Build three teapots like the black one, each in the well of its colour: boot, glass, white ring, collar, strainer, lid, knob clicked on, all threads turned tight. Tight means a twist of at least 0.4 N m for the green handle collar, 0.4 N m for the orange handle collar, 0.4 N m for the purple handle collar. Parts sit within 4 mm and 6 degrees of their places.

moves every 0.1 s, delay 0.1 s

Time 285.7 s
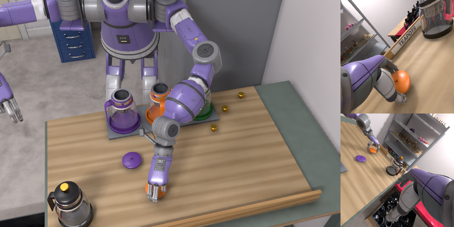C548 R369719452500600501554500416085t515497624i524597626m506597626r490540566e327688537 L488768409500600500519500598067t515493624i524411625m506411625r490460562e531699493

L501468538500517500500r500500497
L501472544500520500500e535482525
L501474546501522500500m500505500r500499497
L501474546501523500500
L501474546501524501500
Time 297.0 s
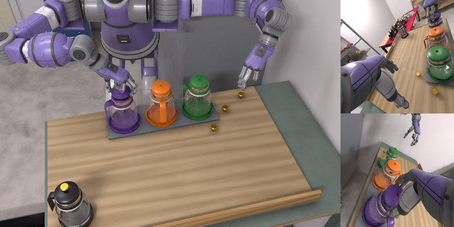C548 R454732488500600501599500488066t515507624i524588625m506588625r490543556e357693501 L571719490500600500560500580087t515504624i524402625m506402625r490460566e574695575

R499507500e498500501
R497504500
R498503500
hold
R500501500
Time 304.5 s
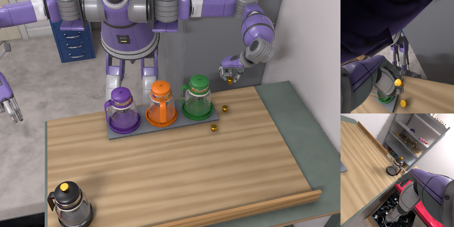C548 R369718452499600500555500416087t515496625i524597626m506598625r490540566e327689537 L558742518501600501586500449019t515472624i523438626m506437625r490459557e574696573

L472467488500471501500t502488497m500506498r500499499
L471466488500471500500
L469466487500471500500
L467467487500471501500
L465476486500472501500
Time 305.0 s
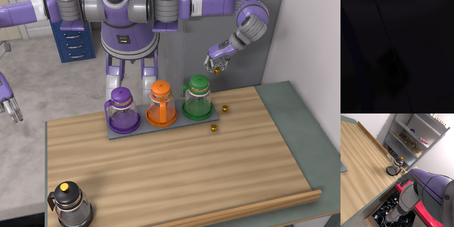C548 R369718452499600500555500416087t515496625i524597626m506598625r490540566e327689537 L542724511501600501600499502019t516472624i523438625m506437625r490457556e573695577

L465488485500475501500
L476505489500483501500
L490517495499491501500
L498515499499496501500
hold
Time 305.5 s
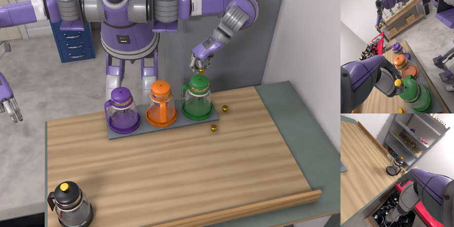C548 R369718452499600500555500416087t515496625i524597626m506598625r490540566e327689537 L528721505500600501592500538019t516472624i523438625m506437625r490457556e573694578

hold
Lt500490497i500505498m500505498
L500501500t500492498i500504499m500504499
L499505500501500500500
L498510499
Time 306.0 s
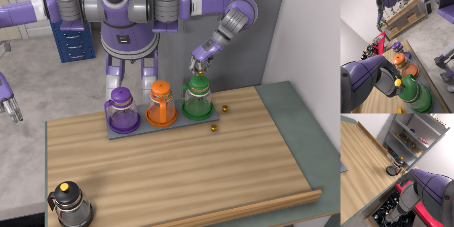C548 R369718452499600500555500416087t515496625i524597626m506598625r490540566e327689537 L528722505499600500592501539019t516472624i524438625m506437625r490457556e573694579

L498509499
L499506500
L500505500
L501505500
L500504500
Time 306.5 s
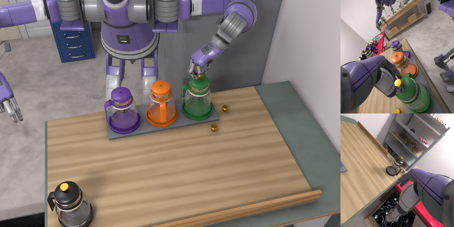C548 R369718452499600500555500416087t515496625i524597626m506598625r490540566e327689537 L527726505499600501592500539019t515472624i524438626m506437626r490457556e573694579

L500504500e500503499
hold
hold
Lt501490498m500505498
Lt501488497i499505498
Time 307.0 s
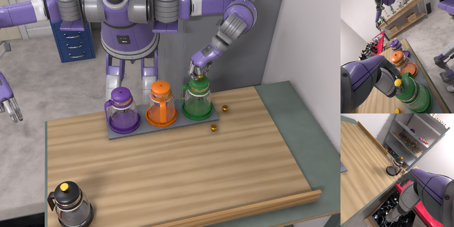C548 R369718452499600500555500416087t515496625i524597626m506598625r490540566e327689537 L527727505499600501592500539019t515472624i524438625m506437626r490457556e573695579

Lt501491498i499504499
Lt500497500i500501500m500501500
Lt500501500i500499500m500499500
Lt500501500i500499500m500498500
Lt500502500i500498500m500498500
Lt500502500i500497500m500497500
Lt500504500i500496500m500496500
Lt500502500i500495500m500496500r500501503
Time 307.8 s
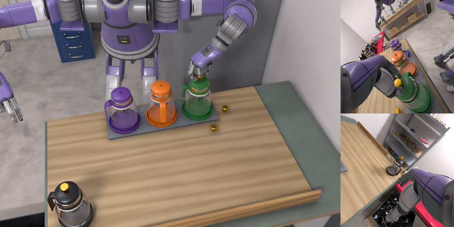C548 R369718452499600500555500416087t515496625i524597626m506598625r490540566e327689537 L527728505499600501592500539026t515475625i524435626m506434626r490457556e573695579

Lt500500499m500498500r500501505
Lt500499500r500501506
L500499500i499500500r500501506
L500492500r500501505
L501486500499500499500
